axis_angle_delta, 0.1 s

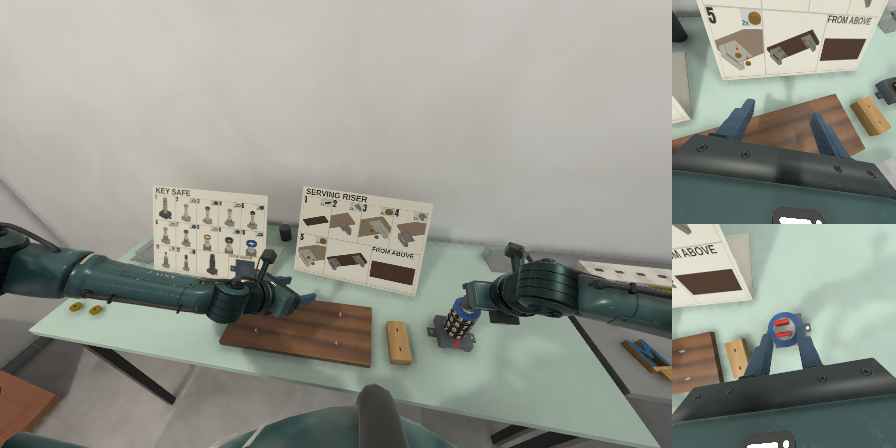R 452 -254 958, 47 -2 -88, 1 -100 3, 33. L 461 163 914, 67 -37 -64, -48 -88 1, 78. Base. Camera 115 13 1404, 79 12 -60, 15 -99 0

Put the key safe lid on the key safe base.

right position: -0.8 0.0 1.5
left position: 0.0 0.0 0.0
base: 0.0 0.0 0.0
